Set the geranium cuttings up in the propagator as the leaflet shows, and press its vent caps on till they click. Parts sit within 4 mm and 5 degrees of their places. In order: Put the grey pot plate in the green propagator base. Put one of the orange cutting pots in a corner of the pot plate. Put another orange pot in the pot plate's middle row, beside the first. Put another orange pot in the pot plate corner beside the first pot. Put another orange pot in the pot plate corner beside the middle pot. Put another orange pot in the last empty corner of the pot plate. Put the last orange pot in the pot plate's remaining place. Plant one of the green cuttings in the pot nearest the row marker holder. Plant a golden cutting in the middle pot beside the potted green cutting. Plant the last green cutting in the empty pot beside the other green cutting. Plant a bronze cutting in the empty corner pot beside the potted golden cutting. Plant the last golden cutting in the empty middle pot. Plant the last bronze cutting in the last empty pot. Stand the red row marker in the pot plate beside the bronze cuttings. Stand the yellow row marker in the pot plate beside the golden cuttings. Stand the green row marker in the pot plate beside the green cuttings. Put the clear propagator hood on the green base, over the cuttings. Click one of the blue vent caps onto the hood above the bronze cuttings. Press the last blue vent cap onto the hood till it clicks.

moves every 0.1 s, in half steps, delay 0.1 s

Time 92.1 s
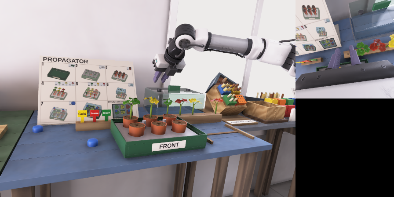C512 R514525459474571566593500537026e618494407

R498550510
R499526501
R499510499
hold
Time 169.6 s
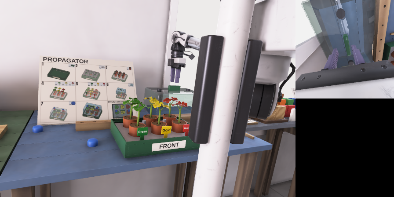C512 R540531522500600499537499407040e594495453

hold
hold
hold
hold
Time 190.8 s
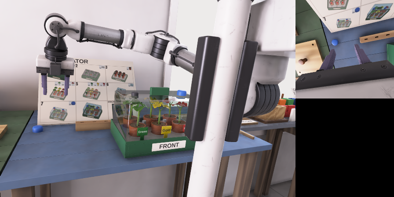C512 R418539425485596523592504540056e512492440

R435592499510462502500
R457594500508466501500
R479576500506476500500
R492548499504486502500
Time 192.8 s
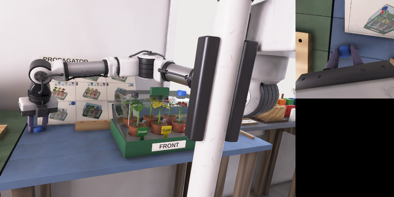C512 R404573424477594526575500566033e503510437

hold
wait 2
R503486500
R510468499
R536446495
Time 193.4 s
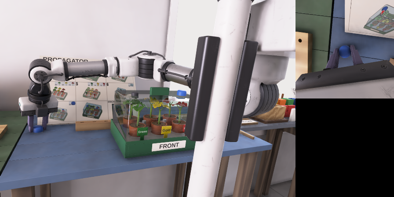C512 R404572424478594525575500566033e503509437

R566438493
R588434491e570458545
R598436490
R601438490
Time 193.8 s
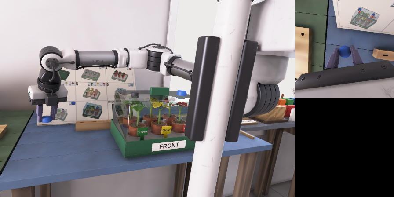C512 R415561423477594526575500566033e512502443

R600436489
R600436489
R601438488
R603438489
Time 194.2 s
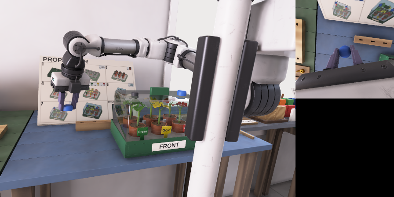C512 R435548420477594526575500567033e527493450

R603438489
R600438489e583474515
R600438489500500500500
R600438489
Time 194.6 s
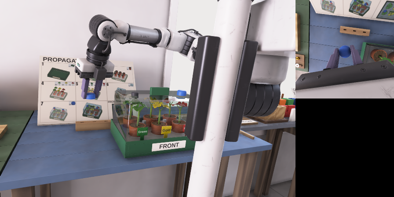C512 R455536418477594526575500567033e544486453

R603438489
R601438488
R600442489
R593464490
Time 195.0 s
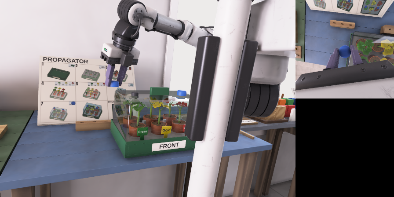C512 R475524415477594526575500567033e561482454

R581492492
R551516495
R521528497
R504522499
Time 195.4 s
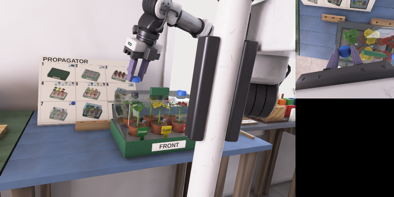C512 R491521414477594526575500567033e575483454

hold
R500500500
hold
hold
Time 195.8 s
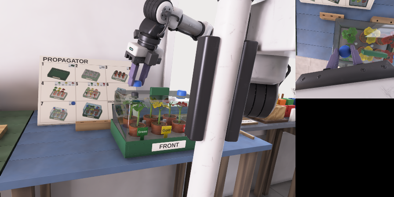C512 R492523413478594525575500567033e575484454

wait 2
R497502503
R496504504
R497506503
R499510501
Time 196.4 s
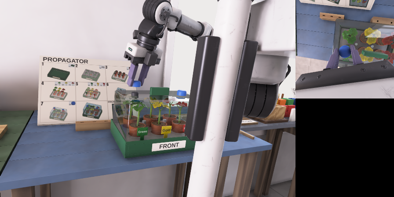C512 R491524414478594525575500567033e575484454

R500512500
R500512500
R500512500
R501512501
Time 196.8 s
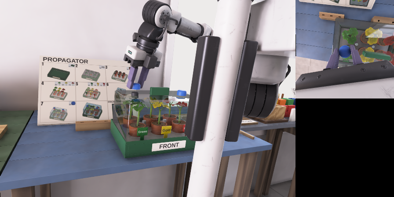C512 R491526414477594525575500567033e575485454

R500512500
R500512500
R500512500
R500512500
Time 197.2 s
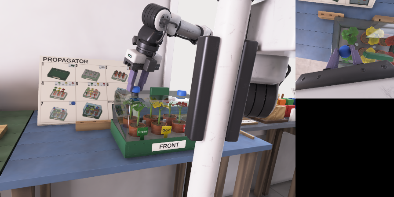C512 R491529414478594525575500567033e575486455

R500512500
R500512500
R500512500
R500512500
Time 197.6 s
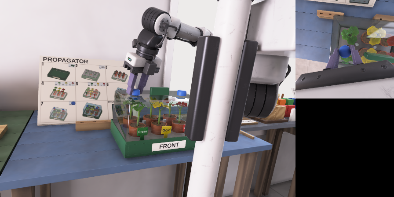C512 R491531414478594525575500567033e575487455

R500514500
R500518500
R499500501500500500500
R500500500
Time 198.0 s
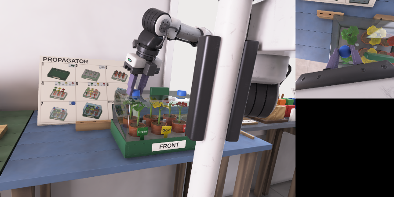C512 R491531414477594526575500566033e575487455

hold
hold
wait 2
R500500500499500499513
hold
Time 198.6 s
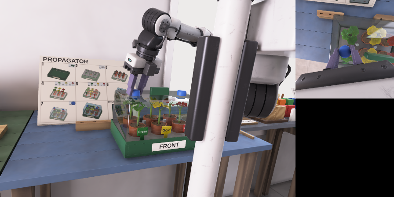C512 R491531414477594526575500566033e575487455

hold
hold
hold
R500494500
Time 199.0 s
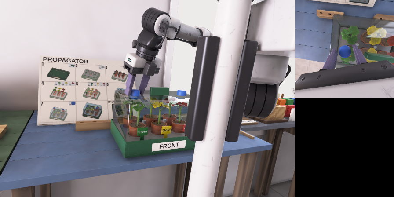C512 R491531414478594525575500566046e575487455

R501486499501500501534
R503468492
R507448481
R512436471
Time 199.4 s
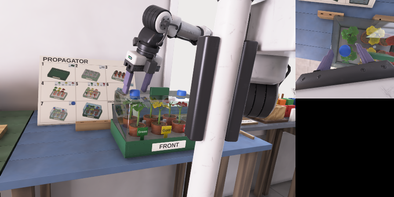C512 R491528413477594526575500566074e575486455

R516438461
R515450465
R510466475
R506482486
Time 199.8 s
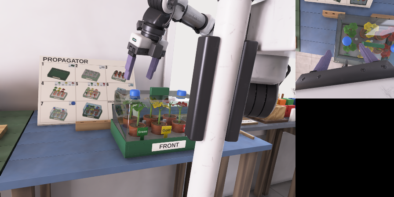C512 R494516407477594526575500567080e573479452

hold
hold
hold
hold
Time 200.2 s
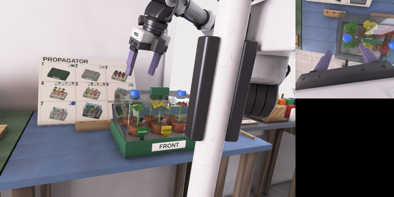C512 R495514405477594526575500567080e573477451

hold
hold
hold
hold
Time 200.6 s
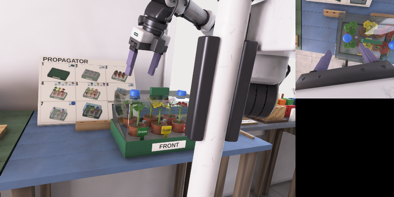C512 R495514405477594526575500567080e573477451

hold
hold
hold
hold
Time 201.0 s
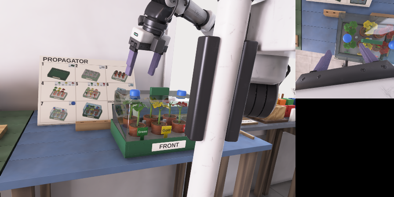C512 R495514405477594526575500567080e573477451

done
